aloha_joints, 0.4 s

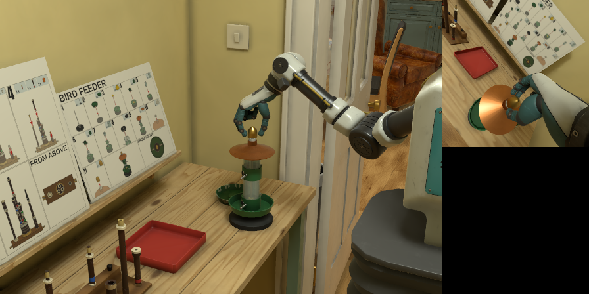R joints 42 34 81 45 -90 -22, 575 -424 1056, 0 -1 -100, 94 35 -1, 32, tips 15 23 124, 24 70 125, 7 71 125, -10 40 66, -21 39 59. Torso joints 416. Base. Camera -52 1034 1623, 42 -83 -36, -89 -45 0
[0.726, 0.590, 1.412, 0.787, -1.566, -0.384, 0.34, 0.015, 0.023, 0.124, 0.024, 0.070, 0.125, 0.007, 0.071, 0.125, -0.010, 0.040, 0.066, -0.021, 0.039, 0.059, 0.416, 0.000, 0.000, 0.000]

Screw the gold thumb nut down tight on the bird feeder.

[1.037, 0.555, 0.912, 0.946, -1.791, -1.145, 0.34, 0.015, 0.023, 0.124, 0.024, 0.070, 0.125, 0.007, 0.071, 0.125, -0.010, 0.040, 0.066, -0.021, 0.039, 0.059, 0.416, 0.000, 0.000, 0.000]
